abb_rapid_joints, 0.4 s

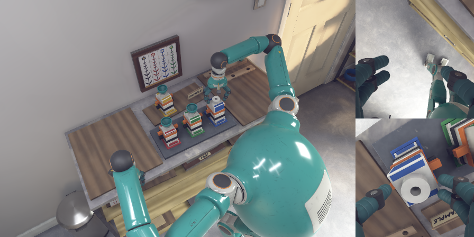R joints 131 80 -74 124 117 -94 32, 391 -180 154, 1 1 -100, 74 68 1, 64, tips 0 -41 145, 12 40 147, -12 40 147. L joints 112 121 -60 120 -62 104 -42, 338 416 181, 0 0 -100, 28 -96 0, 70, tips 0 45 145, 12 -43 147, -12 -43 147. Torso joints 375. Base. Camera -110 589 1117, 46 -45 -77, -76 -64 -8
T_ROB_R: MoveAbsJ [130.9,80.4,-73.6,124.2,117.2,-94.3,32.1], vmax, fine, tool0;
T_ROB_R: g_MoveTo 63.5;
T_ROB_R: Set_thumb [0.0,-40.8,145.3];
T_ROB_R: Set_index [11.5,39.9,146.7];
T_ROB_R: Set_middle [-11.5,39.8,146.8];
T_ROB_L: MoveAbsJ [112.3,121.2,-60.4,120.1,-61.6,104.1,-42.2], vmax, fine, tool0;
T_ROB_L: g_MoveTo 70.4;
T_ROB_L: Set_thumb [0.0,44.7,145.0];
T_ROB_L: Set_index [11.5,-42.9,146.8];
T_ROB_L: Set_middle [-11.5,-42.8,146.5];
Set_torso [375.2];
Set_base [0.0,0.0,0.0];

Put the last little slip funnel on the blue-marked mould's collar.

T_ROB_R: MoveAbsJ [132.2,81.6,-72.3,121.8,119.0,-97.2,29.9], vmax, fine, tool0;
T_ROB_R: g_MoveTo 64.6;
T_ROB_R: Set_thumb [0.0,-41.7,145.2];
T_ROB_R: Set_index [11.5,40.4,146.8];
T_ROB_R: Set_middle [-11.5,40.4,146.8];
T_ROB_L: MoveAbsJ [112.3,121.2,-60.4,120.2,-61.6,104.1,-42.2], vmax, fine, tool0;
T_ROB_L: g_MoveTo 70.8;
T_ROB_L: Set_thumb [0.0,45.6,145.0];
T_ROB_L: Set_middle [-11.5,-43.1,146.6];
Set_base [0.1,0.0,0.0];
